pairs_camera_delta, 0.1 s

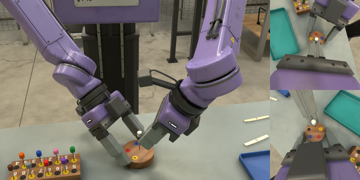R -3 126 665, 60 80 6, -53 46 -71, 69. L 25 103 626, -50 63 59, 29 -52 80, 2. Camera 489, 0 -84 -54

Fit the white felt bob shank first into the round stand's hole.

R: position x=+0 y=+0 z=+0 grip=-3 | L: position x=+14 y=-6 z=+15 rotation rx=+0.1 ry=+0.0 rz=+0.1 grip=+4
